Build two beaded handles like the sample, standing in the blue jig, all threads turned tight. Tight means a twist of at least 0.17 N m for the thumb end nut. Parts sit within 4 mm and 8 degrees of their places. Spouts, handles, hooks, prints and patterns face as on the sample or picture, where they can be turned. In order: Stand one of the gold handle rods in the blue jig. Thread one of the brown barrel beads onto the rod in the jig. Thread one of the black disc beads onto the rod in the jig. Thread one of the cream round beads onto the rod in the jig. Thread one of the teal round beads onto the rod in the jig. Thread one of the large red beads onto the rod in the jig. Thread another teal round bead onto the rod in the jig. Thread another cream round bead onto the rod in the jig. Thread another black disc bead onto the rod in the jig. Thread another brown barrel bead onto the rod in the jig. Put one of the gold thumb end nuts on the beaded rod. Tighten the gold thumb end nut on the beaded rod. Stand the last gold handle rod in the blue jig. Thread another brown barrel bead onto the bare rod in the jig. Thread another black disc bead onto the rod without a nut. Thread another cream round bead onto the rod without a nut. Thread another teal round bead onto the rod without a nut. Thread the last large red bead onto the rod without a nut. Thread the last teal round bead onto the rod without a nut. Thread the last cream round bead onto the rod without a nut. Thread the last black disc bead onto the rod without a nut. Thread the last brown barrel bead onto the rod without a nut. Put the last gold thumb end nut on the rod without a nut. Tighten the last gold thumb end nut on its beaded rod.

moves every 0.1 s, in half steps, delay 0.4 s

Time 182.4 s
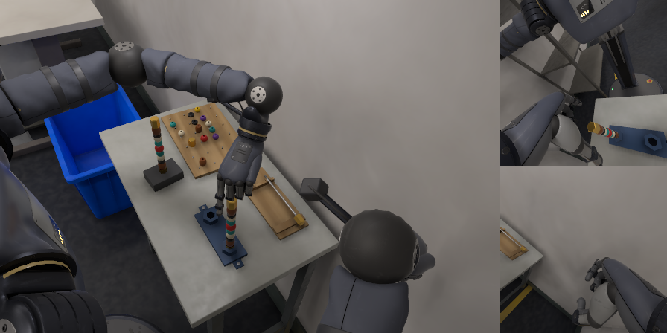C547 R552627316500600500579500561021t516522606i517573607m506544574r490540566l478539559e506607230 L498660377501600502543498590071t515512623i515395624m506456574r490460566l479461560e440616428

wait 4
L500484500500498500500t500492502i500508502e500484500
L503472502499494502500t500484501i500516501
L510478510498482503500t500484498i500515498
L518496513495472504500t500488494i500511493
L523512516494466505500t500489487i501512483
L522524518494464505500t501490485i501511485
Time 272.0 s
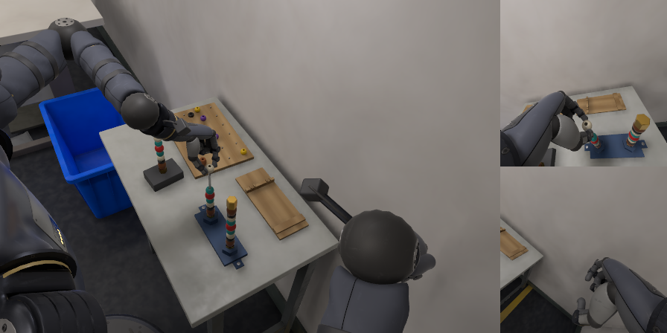C547 R552627316500600500579500561021t516522606i517573607m506544574r490540566l478539559e506607230 L484667401527593476433500426009t515470624i516439626m507455562r490457556l478459551e400619454

L500558500
L500542500
L499524502
L500510500
hold
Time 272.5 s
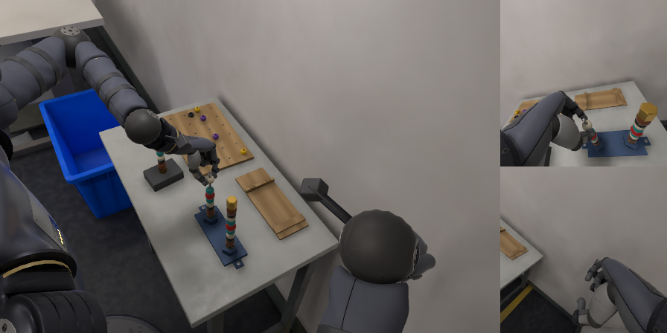C547 R552627316500600500579500561021t516522606i517573607m506544574r490540566l478539559e506607230 L484679401526593476433500426008t516470624i515439626m507455562r490457556l478459551e400625454

L498502499
hold
Lt500491498i502509497
Lt500496499i501502499m500500501
Lt499511502i499484502m500500502r500501501
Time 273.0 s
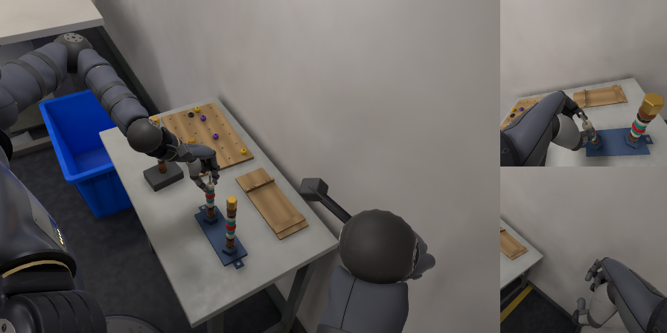C547 R552627316500600500579500561021t516522606i517573607m506544574r490540566l478539559e506607230 L484682401527593476433500426008t517470624i515439626m507455562r490457556l478459551e400627454

Lt499529502i499473502m500501507r500502503l500501501
Lt499537499i499463498m499501509r500501505l501502505
Lt500528497i501472496m499500507r500501505l501503505
Lt500517496i501483496m500500505l501501506
Lr500500502l500500504
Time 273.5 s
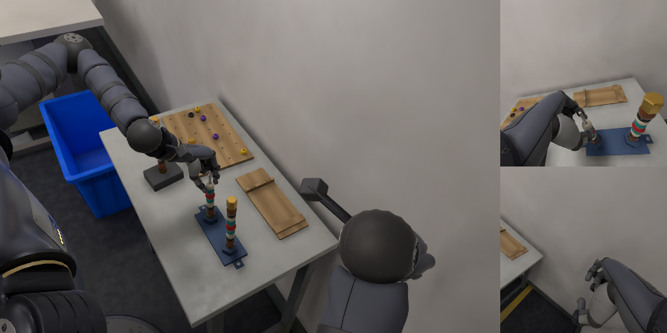C547 R552627316500600500579500561021t516522606i517573607m506544574r490540566l478539559e506607230 L484683401526593476433500426018t516475626i515430628m507455564r490457556l478459551e400627454

Lm500501502r500500502
Lr500500502
Lr500500502
hold
Lr500501501
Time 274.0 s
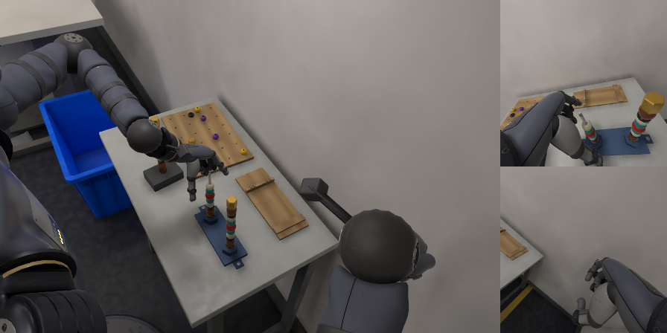C547 R552627316500600500579500561021t516522606i517573607m506544574r490540566l478539559e506607230 L484683401526593476433500426072t515512623i515395624m506457574r490459564l478461559e400627454

Lr500501501
hold
Lr500500501
Lr500500501
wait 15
L491490509t500486502i500507502
L482480522t500483500i500512501
L471472548500492500500t500484496i500512500
L463472572500484503500t500488490i500508498
L468484590500476503500t500488484i499510487e435478512
L475498600500470503500t500489487i500512482e447484506
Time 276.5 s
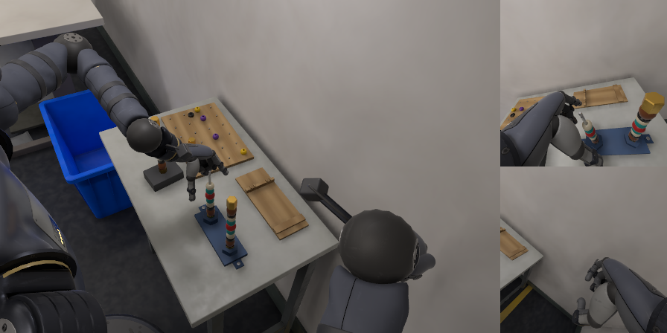C547 R552627316500600500579500561021t516522606i517573607m506544574r490540566l478539559e506607230 L483681403526593476433500426062t516505624i515400626m506457574r490460566l479461559e397626455

L482504605500466503500t501488492i501510485e452490505
L482506605500466503500t501495498i502509494
L482504605502466504500t501495499i501503499
L480504604502466504500t500498500i501505500
L480504604502466504500i500503500
